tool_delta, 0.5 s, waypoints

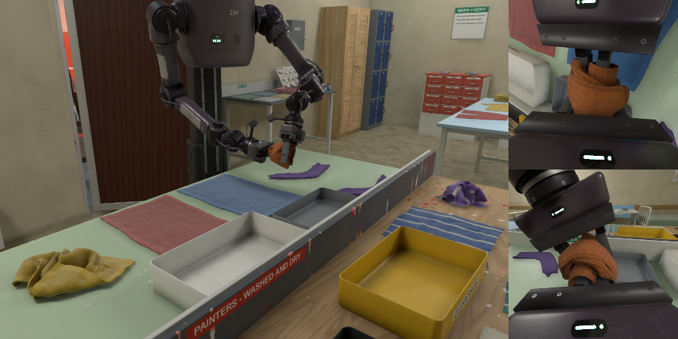R 108 388 1307, 88 17 -45, -44 -7 -89, 9. L 114 399 1300, -17 93 -33, 42 37 83, 49. Base. Camera 562, 0 31 95, 100 0 0

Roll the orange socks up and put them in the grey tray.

R500501482500500500503 L498501501499499500497 B500500500
